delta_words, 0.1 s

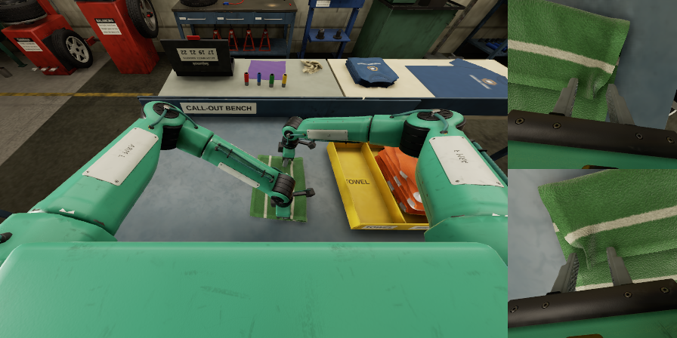R 152 665 495, -1 100 0, -11 0 -99, 40. L 125 666 243, 19 98 1, -11 3 -99, 40. Base. Head 0 56. Camera 1496, 0 83 56, 100 0 0

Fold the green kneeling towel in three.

R right 1 up 3 L up 2 B500500500
